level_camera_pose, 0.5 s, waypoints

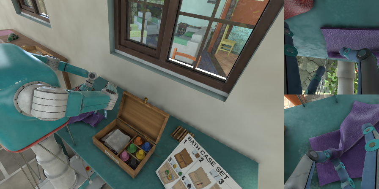R -268 758 716, -44 69 -58, -8 61 79, 0, tips 0 -7 122, 75 0 122, 0 6 122, -85 0 117. L -415 745 830, -41 75 -53, 84 54 11, 43, tips 0 29 123, 91 0 113, 0 -28 124, -91 0 113. Base. Camera 811, 6 61 79, 100 -10 0
R433689429456569442492561579000t500500500i500500500m500500500r500500500 L396686458459575447584554511043t500500500i500500500m500500500r500500500 B500500500

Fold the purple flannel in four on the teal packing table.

Rt500521485m500471476 L393680454469587460595532498044t500499500i505500496m500499500r494500496
